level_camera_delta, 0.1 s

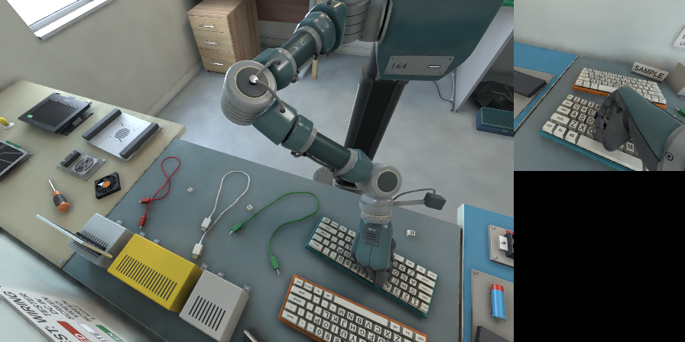R 225 605 130, 36 88 -30, -56 -5 -83, 0, tips 18 40 106, 19 57 108, 6 43 74, -10 40 66, -21 39 60. Base. Camera 629, -10 80 59, 99 12 0

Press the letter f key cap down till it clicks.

R496496503500503499512t497484504i499507500m500500500r500500499l500500500 B500500500
